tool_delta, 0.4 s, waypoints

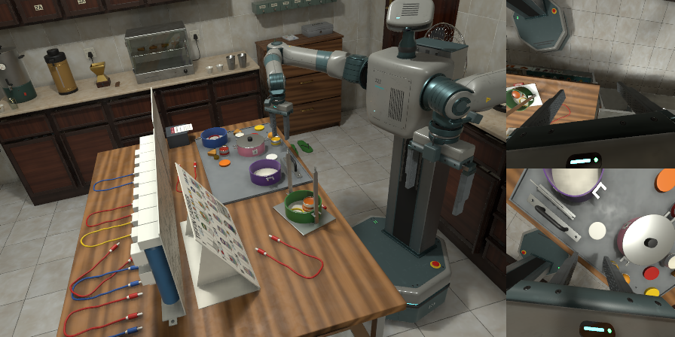R 40 809 1544, 0 100 -1, -75 1 66, 61. L 389 609 756, 0 100 0, 50 0 -87, 128. Base. Camera 915, -6 53 84, 99 11 0

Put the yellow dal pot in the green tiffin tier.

R446579518500499492500 L500500500500500500500 B500500500
